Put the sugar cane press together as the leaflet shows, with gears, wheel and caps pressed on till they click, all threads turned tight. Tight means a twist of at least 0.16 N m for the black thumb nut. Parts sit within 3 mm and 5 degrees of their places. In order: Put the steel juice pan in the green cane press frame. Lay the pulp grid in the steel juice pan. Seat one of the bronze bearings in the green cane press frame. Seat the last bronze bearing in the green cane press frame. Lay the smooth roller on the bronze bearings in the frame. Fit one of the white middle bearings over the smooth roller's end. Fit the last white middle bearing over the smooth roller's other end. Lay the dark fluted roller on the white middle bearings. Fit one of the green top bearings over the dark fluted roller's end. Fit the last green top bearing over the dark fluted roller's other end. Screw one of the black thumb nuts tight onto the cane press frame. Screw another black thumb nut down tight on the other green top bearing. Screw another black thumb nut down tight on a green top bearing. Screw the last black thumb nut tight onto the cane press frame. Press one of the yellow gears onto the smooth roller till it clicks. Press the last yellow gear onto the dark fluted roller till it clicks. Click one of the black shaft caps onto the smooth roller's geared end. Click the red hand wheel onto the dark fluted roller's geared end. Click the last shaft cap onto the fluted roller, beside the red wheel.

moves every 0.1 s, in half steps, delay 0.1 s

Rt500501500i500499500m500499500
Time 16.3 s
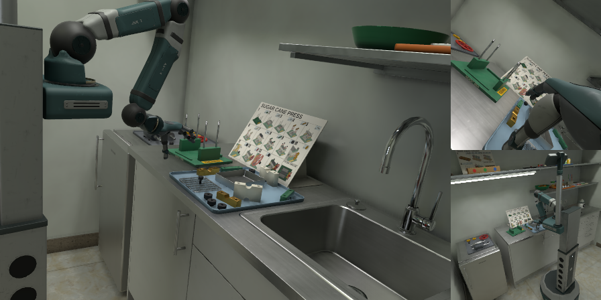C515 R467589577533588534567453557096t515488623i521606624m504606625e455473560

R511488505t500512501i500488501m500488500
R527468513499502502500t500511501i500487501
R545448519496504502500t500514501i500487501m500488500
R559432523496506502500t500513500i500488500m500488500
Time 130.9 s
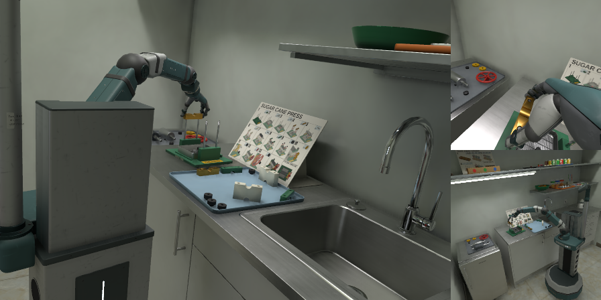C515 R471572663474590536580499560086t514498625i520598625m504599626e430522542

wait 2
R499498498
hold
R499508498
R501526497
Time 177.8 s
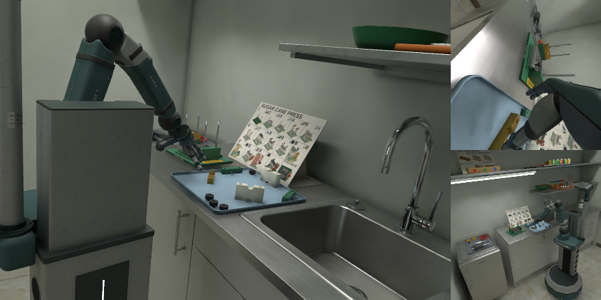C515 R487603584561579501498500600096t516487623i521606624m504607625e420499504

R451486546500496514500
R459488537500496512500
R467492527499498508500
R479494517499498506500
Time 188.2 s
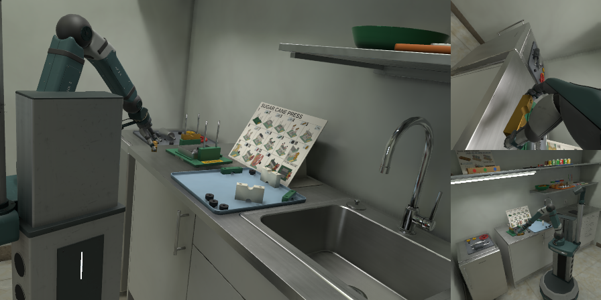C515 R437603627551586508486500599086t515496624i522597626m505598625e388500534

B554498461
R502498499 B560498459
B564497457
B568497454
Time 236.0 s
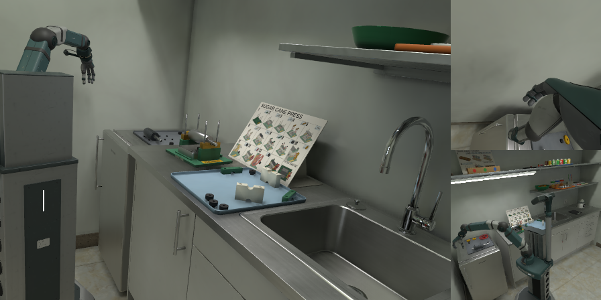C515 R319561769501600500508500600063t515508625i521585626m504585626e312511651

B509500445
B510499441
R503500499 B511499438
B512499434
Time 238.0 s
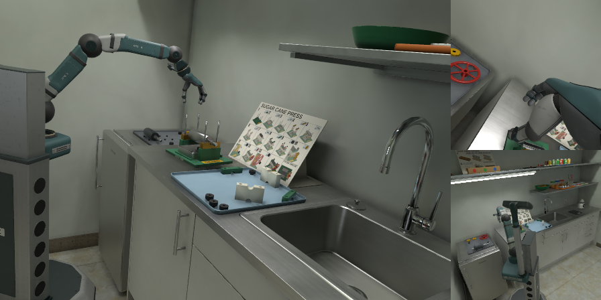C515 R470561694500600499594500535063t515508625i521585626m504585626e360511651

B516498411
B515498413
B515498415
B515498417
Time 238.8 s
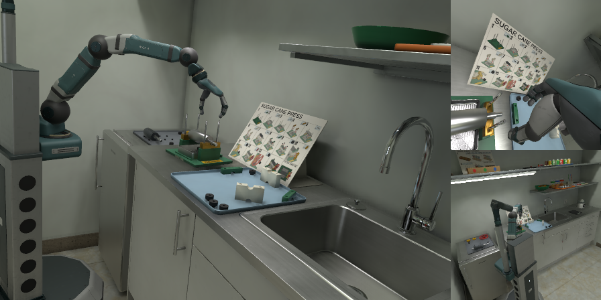C515 R493561619500600499599500485063t515508625i521585626m504585626e376511635

B513499428
B512499431
R500498500 B512499432
B511499436
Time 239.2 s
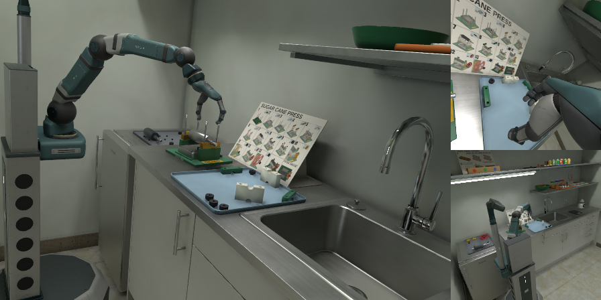C515 R491561585500600499593500464063t515508625i521585626m504585626e380511626

B510499439
B510499443
R498500499 B509499446
B509499450
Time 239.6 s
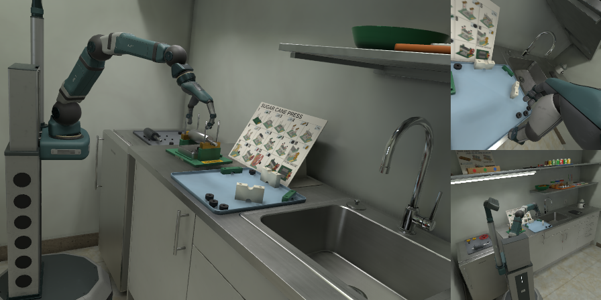C515 R484561558500600499586500448063t515508625i521585626m504585626e382511618

B508499454
R500500500 B507499459
B506499463
B506499467
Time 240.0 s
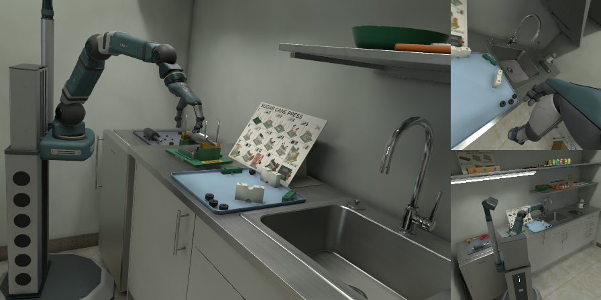C515 R475561539500600499578500437063t515508625i521585626m504585626e382511612

B505499471
R502500500 B504499476
B503499480
B502499485
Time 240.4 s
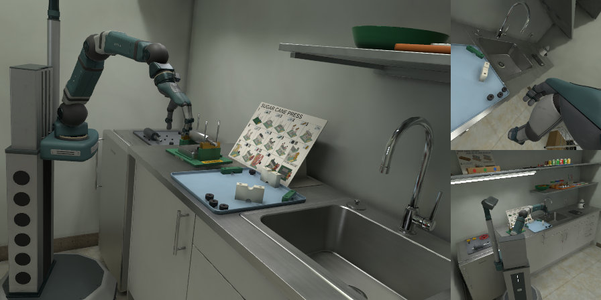C515 R469561528500600500573500431063t515508625i521585626m504585626e382511608

R500500502 B501499489
hold
hold
hold
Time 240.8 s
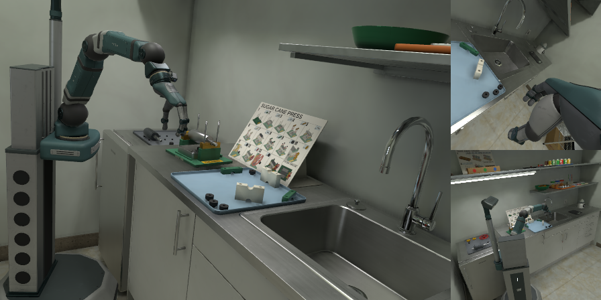C515 R467561525500600500571500429063t515508625i521585626m504585626e381511606

B500500500 E502500
E515500
E540499
E573499
E605499
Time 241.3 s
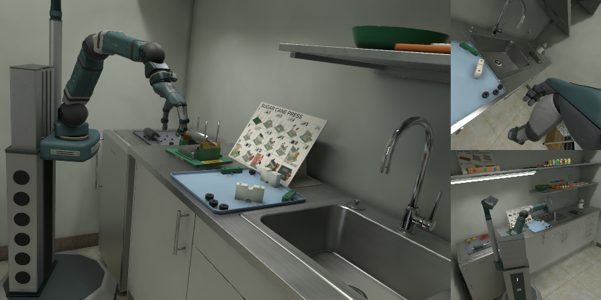C515 R467561525500600500571500429063t515508625i521585626m504585626e381511606

E631499
E647498
E654498
E649498
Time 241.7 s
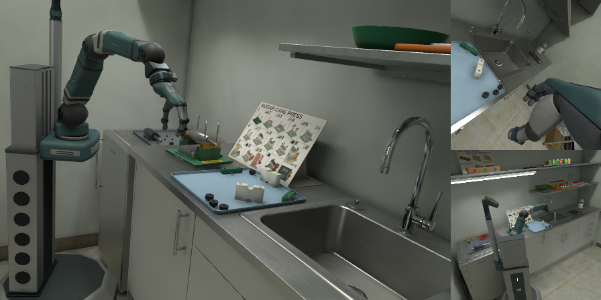C515 R467561525500600500571500429063t515508625i521585626m504585626e381511606

E634499
E610499
E577499
hold
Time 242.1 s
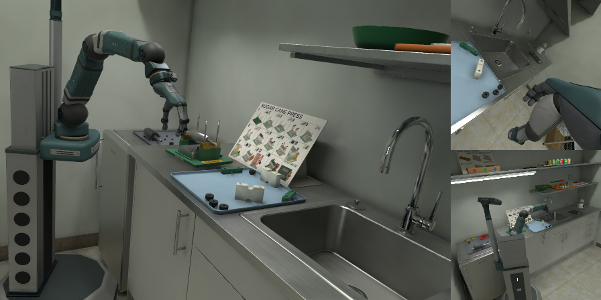C515 R467561525500600500571500429063t515508625i521585626m504585626e381511606

hold
hold
hold
hold
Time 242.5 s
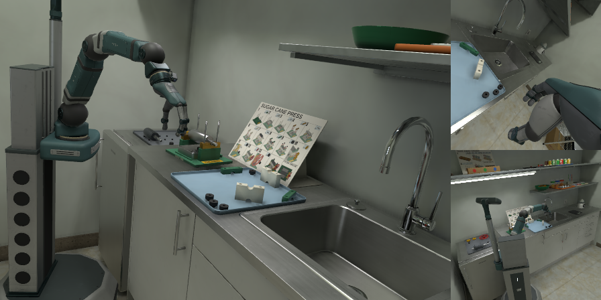C515 R467561525500600500571500429063t515508625i521585626m504585626e381511606

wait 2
R523510508503502495500t500490500i500510500m500510500
R549520517503506489500t500480499i500520499m500521500
R572530525506508484500
R582534533507510481500i500510498
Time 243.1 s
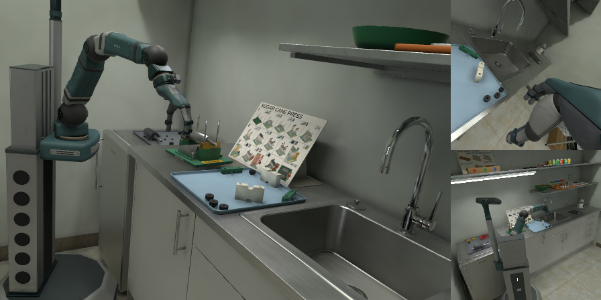C515 R472563527503600501569498428081t515499625i521596626m504595626e383512606

R586536538509510481500
R585536543509508481500
R583536545509508481500
R584534547511508480500
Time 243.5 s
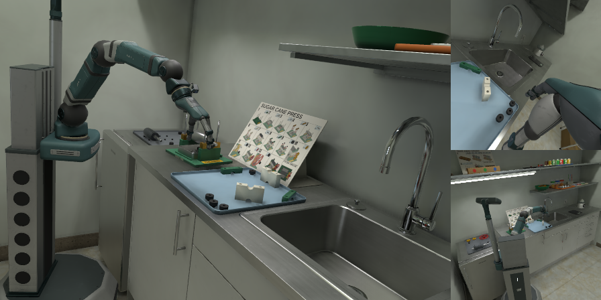C515 R490571535517598506564494423096t515488623i521602625m504606626e390516606

R583534551511508480500
R581536552511508480500
R578536555512506482500
R576534557512506482500
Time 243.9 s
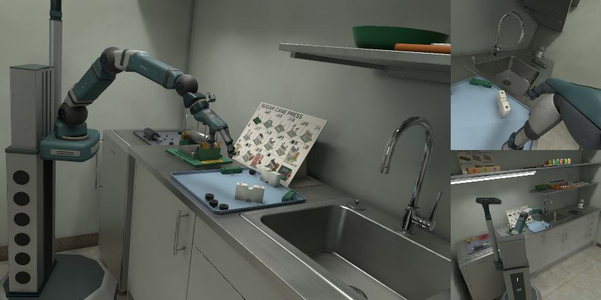C515 R508578545531594513558492419096t515488623i521602625m504606626e398521607

R575534560514506482500
R574534562514506482500
R572534563514506484500
R570532565514504484500
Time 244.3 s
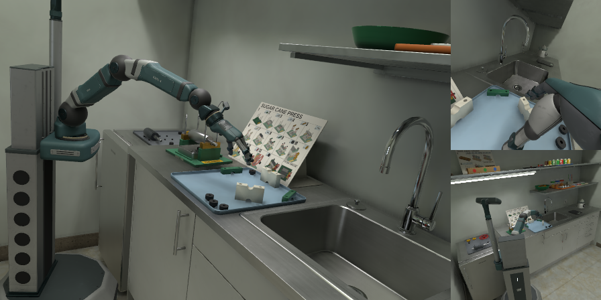C515 R524585558543588520553493416096t515488623i521602625m504606626e406527610

R567532566514504484500
R562530564515504485500
R551526556513504488500
R543524548511502488500
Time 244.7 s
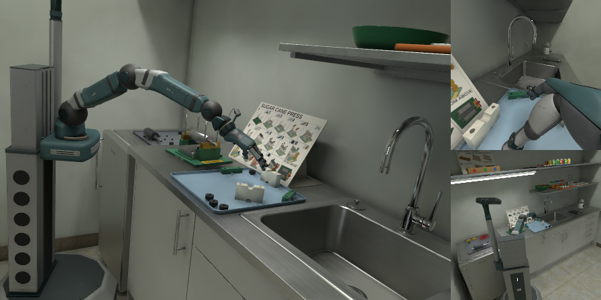C515 R539592571553580528550497414096t515488623i521602625m504606626e414535613

R532518539508502492500
R522512527507502494500
R513504515
hold
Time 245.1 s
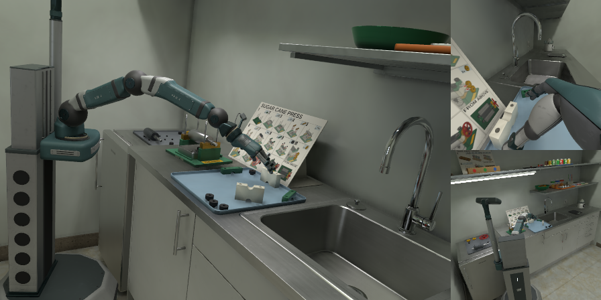C515 R546596580558575532549500413096t515488623i521602625m504606626e418540615

hold
hold
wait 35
R515518508500498500500
R531536514
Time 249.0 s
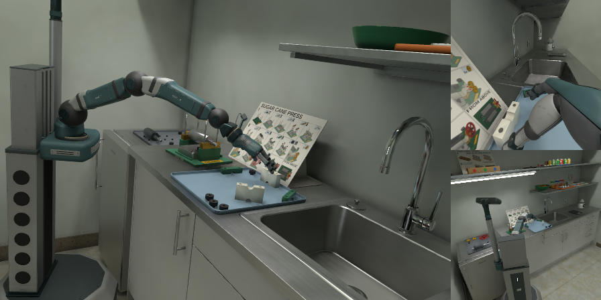C515 R547596581558574533549500413096t515488623i521602625m504606626e418540615

R536542517500496500500
R529536515
R523528514499498498500
R520526513499498498500
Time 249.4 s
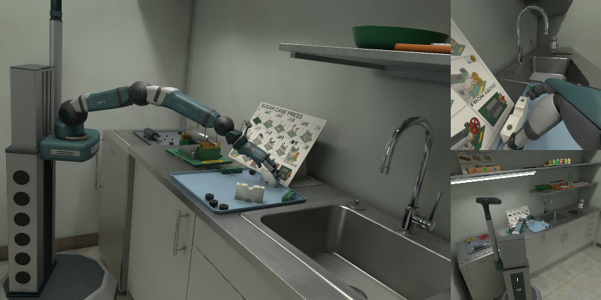C515 R553603584557574534551500414096t515488623i521602625m504606626e423550616

R513516509i500504499
R505508503i500504498
Ri500504498
Ri500502499
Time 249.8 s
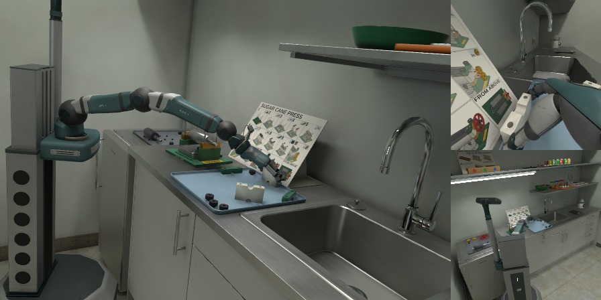C515 R556607586558574535552500415096t515487623i521605624m504606626e425555616

Ri500500501
hold
hold
hold
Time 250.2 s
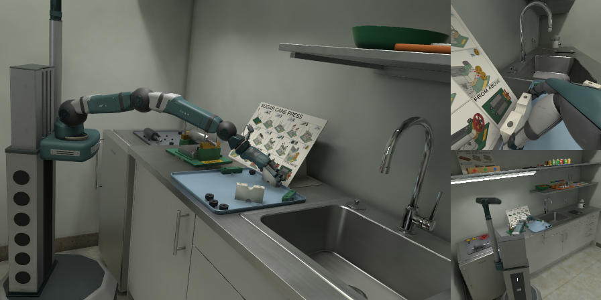C515 R556607586558574535552500414096t515487623i521607624m504606626e425555616

R490486494
R480472487500502500500
R473464485500504500500
R473468485
